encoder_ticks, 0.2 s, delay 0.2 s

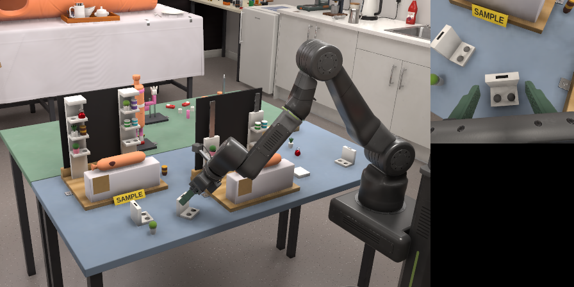R joints -75 49 91 -66 28 103, 344 573 832, 53 29 -80, 48 -87 0, 72. Torso joints 383. Base. Camera -827 1280 1607, 76 -52 -40, -55 -83 3
1199,2609,3080,1293,2367,3218,72,383,0,0,2048

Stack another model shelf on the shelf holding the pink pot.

1225,2671,3058,1209,2338,3289,72,383,0,0,2048
